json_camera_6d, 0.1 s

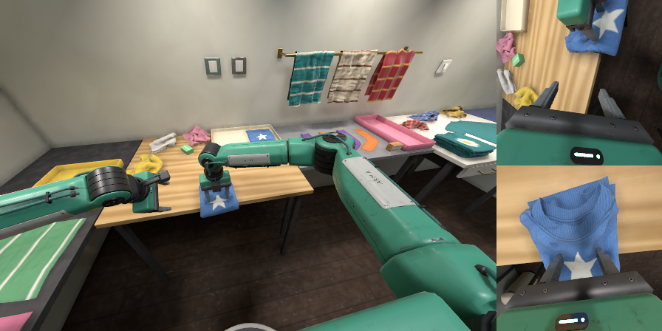R -126 131 688, -1 78 62, 97 -16 21, 65. L -285 105 572, 13 28 95, 21 93 -30, 80. Base. Head -12 38. Camera 1341, 0 -78 -62
{"right": {"position": [-0.126, 0.131, 0.688], "rotation": [-0.261, -0.601, 0.756, 0.965, -0.157, 0.208], "gripper": 0.065}, "left": {"position": [-0.285, 0.105, 0.572], "rotation": [0.969, -0.240, -0.065, 0.210, 0.930, -0.303], "gripper": 0.080}, "base": [0.000, 0.000, 0.000], "head": [-0.208, 0.670]}

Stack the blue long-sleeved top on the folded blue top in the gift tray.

{"right": {"position": [-0.126, 0.132, 0.688], "rotation": [-0.262, -0.603, 0.754, 0.965, -0.160, 0.207], "gripper": 0.066}, "left": {"position": [-0.274, 0.117, 0.565], "rotation": [0.966, -0.225, -0.125, 0.198, 0.961, -0.194], "gripper": 0.083}, "base": [0.000, 0.000, 0.000], "head": [-0.208, 0.670]}
